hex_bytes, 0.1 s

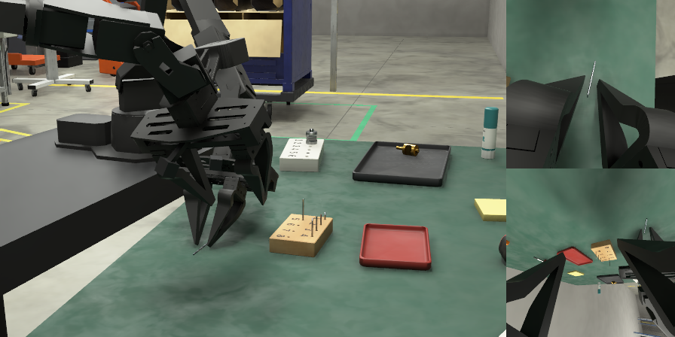R -22 227 745, 39 85 35, -84 17 51, 66. L -66 330 884, -22 82 -52, -93 -1 37, 17. Camera 1162, 0 26 97, 100 1 0

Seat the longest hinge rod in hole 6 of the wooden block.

8008008008008008000007F77E67FB80C807801FFF
